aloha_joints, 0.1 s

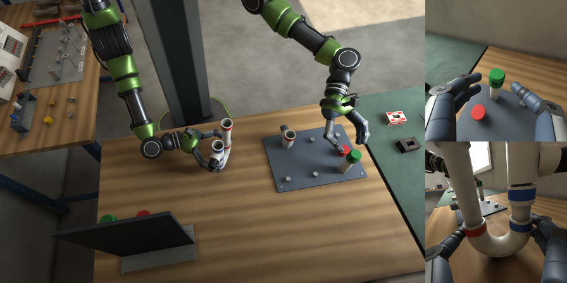R joints 3 9 40 87 -87 -36, 519 -30 51, 69 71 -11, 72 -70 -1, 97, tips 0 -55 145, 12 60 146, -12 59 146. L joints 22 10 71 70 -65 20, 682 309 127, 87 -1 -49, -2 -100 0, 50, tips 0 34 145, 12 -33 146, -12 -33 146. Torso joints 775. Base. Camera 890 -160 810, -48 13 -87, 38 92 -7
[0.378, 0.182, 1.235, 1.217, -1.135, 0.348, 0.40, 0.000, 0.034, 0.145, 0.012, -0.033, 0.146, -0.012, -0.033, 0.146, 0.055, 0.162, 0.703, 1.521, -1.510, -0.630, 0.77, 0.000, -0.055, 0.145, 0.012, 0.060, 0.146, -0.012, 0.059, 0.146, 0.775, 0.000, 0.000, 0.000]

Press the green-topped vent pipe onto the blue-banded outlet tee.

[0.363, 0.235, 1.130, 1.248, -1.102, 0.291, 0.40, 0.000, 0.034, 0.145, 0.012, -0.033, 0.147, -0.012, -0.033, 0.146, 0.055, 0.164, 0.697, 1.522, -1.511, -0.631, 0.65, 0.000, -0.014, 0.140, 0.012, 0.021, 0.145, -0.012, 0.023, 0.145, 0.775, 0.000, 0.000, 0.000]
